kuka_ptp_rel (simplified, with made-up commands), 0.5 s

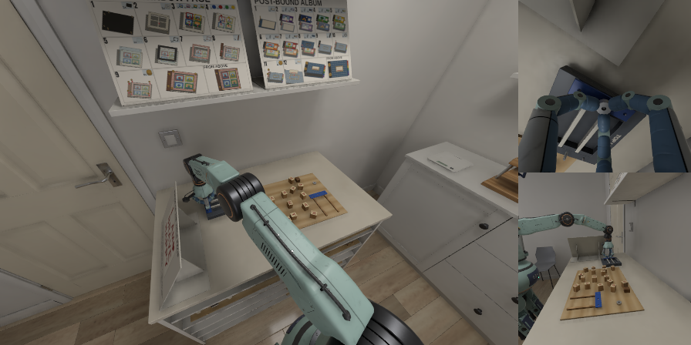R joints -17 69 39 -1 68 15, 661 205 33, 0 1 -100, 100 3 0, 15, tips 0 -16 132, 14 7 131, -13 7 131. Torso joints 311. Base. Camera 46 177 722, 70 -29 -65, -39 -92 0

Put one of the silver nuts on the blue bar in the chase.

PTP_REL {A1 0.12, A2 -0.69, A3 1.48, A4 0.20, A5 -0.94, A6 63.84}
GRIP(0.5)
